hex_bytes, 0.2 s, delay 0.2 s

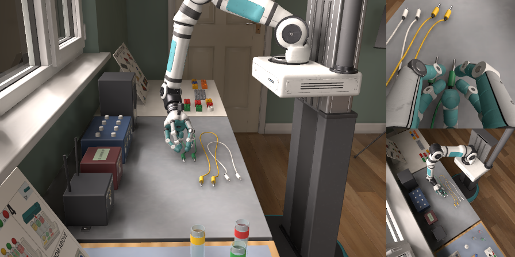R -32 580 1370, 21 65 -73, -71 62 34, 27, tips 0 -26 147, 23 -8 147, 10 13 147, 12 -17 93, -16 -5 147. Base. Camera 1357, 0 35 94, 100 -1 0

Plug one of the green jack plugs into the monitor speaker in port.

7DF82783F80C7F77FED4A800800800800800800800800800800800800800800800800800800
